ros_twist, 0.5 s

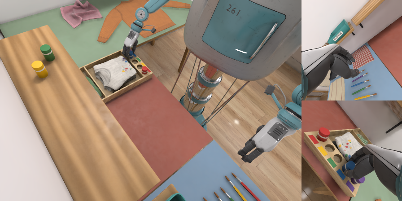R 97 -454 69, 3 1 -100, 100 -6 3, 25, tips 15 25 124, 21 66 125, 4 65 125. L 402 216 334, 8 -1 -100, -98 17 -8, 28, tips 15 -25 124, 21 -68 125, 4 -69 125. Base. Camera 740 12 866, -48 -21 -85, -55 83 11

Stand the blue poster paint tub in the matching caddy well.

right_twist: {linear: {x: 0.000, y: 0.000, z: 0.003}, angular: {x: 0.00, y: 0.00, z: 0.00}}
right_gripper: {position: 0.032}
right_thumb: {thumb_x: -0.003, thumb_y: -0.029, thumb_z: 0.006}
right_index: {index_x: 0.001, index_y: 0.020, index_z: 0.004}
right_middle: {middle_x: -0.001, middle_y: 0.016, middle_z: 0.002}
left_twist: {linear: {x: 0.000, y: 0.000, z: 0.000}, angular: {x: 0.00, y: 0.00, z: 0.00}}
left_gripper: {position: 0.028}
left_thumb: {thumb_x: 0.000, thumb_y: 0.000, thumb_z: 0.000}
left_index: {index_x: 0.000, index_y: 0.000, index_z: 0.000}
left_middle: {middle_x: 0.000, middle_y: 0.000, middle_z: 0.000}
cmd_vel: {linear: {x: 0.000, y: 0.000}, angular: {z: 0.000}}
